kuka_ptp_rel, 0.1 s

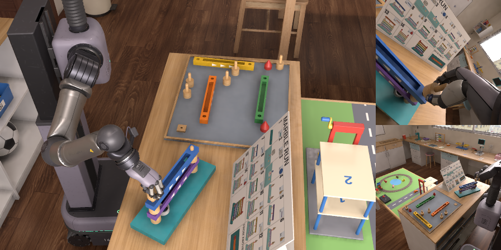R joints 147 118 75 100 -117 -92 6, 311 -576 988, 0 0 -100, 85 -52 0, 25, tips 14 20 105, 17 59 106, 3 56 106, -9 34 56. Torso joints 711. Base. Camera 436 -1287 1961, -2 70 -71, 100 -1 -3

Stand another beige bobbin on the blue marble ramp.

PTP_REL {A1 -0.05, A2 0.14, A3 -0.08, A4 0.06, A5 -0.03, A6 0.15, A7 -0.02}
GRIP(10.2)
